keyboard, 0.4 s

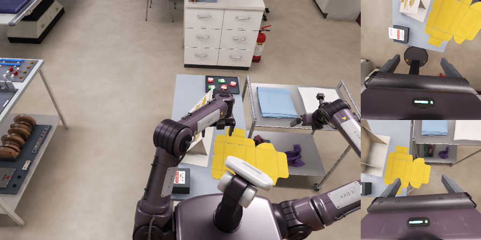R 585 919 837, -3 87 50, 100 0 7, 110. L 170 918 774, 0 100 0, 100 0 7, 110. Base. Camera 2181, 1 73 68, 100 -1 0

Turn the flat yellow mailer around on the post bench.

B -17 -89 0.8
